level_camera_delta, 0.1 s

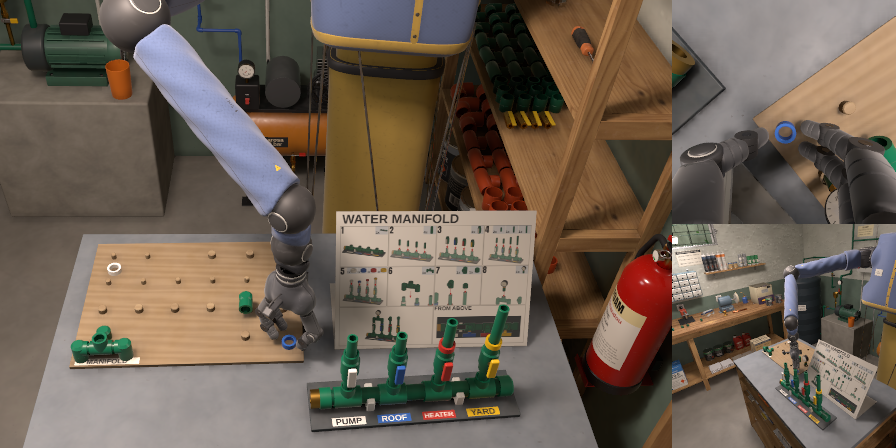R -38 1228 984, -1 100 0, -82 -1 57, 40, tips 0 -32 177, 15 31 178, -15 31 178. Base. Camera 2092, 3 68 73, 100 -5 0

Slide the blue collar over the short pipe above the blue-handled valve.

R500510501500500500491t500503499i500498500m500498500 B500500500
